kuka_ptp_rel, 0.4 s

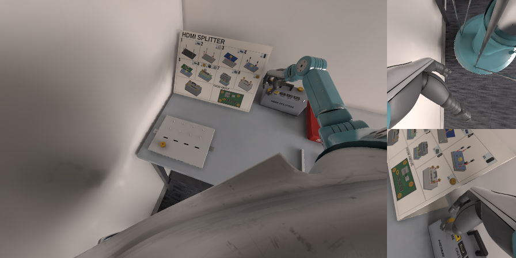R joints 12 44 18 72 48 -61 -18, 452 -593 951, 2 0 -100, 98 -17 2, 18, tips 16 23 125, 15 69 125, 7 44 74. L joints -34 12 -9 80 10 -50 7, -22 257 644, -71 0 -70, -70 3 71, 96, tips 15 12 123, 21 -106 124, 4 -106 125. Torso joints 436. Base. Head -26 57. Camera 96 -30 1479, 49 -23 -84, -43 -90 0

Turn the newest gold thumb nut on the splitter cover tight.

R: PTP_REL {A1 -2.85, A2 1.28, A3 2.81, A4 -0.73, A5 3.06, A6 0.38, A7 -2.89}
R: GRIP(16.3)
R: SET_thumb({thumb_x -1.6, thumb_y -0.1, thumb_z -0.2})
L: PTP_REL {A1 -0.07, A2 -0.06, A3 0.00, A4 0.08, A5 -0.15, A6 -0.01, A7 0.08}
SET_base({forward 0.0, left 0.2, turn_left 0.06})
